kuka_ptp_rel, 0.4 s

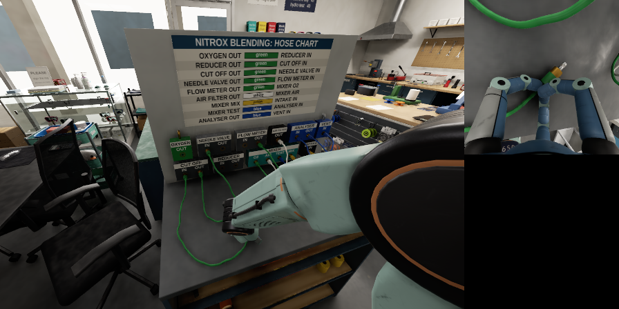R joints -15 4 130 -59 31 164, 410 15 5, 38 -30 -88, -20 -95 24, 0, tips 0 -8 132, 2 2 121, -7 9 133. Torso joints 149. Base. Head -17 32. Camera 69 183 562, 81 -25 -53, -30 -95 0

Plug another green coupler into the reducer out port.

PTP_REL {A1 -0.38, A2 -0.69, A3 0.06, A4 0.92, A5 0.56, A6 -0.77}
SET_thumb({thumb_x 0.0, thumb_y 2.4, thumb_z -1.0})
SET_index({index_x -1.9, index_y -1.9, index_z -1.7})
SET_middle({middle_x 2.9, middle_y -1.5, middle_z -1.2})
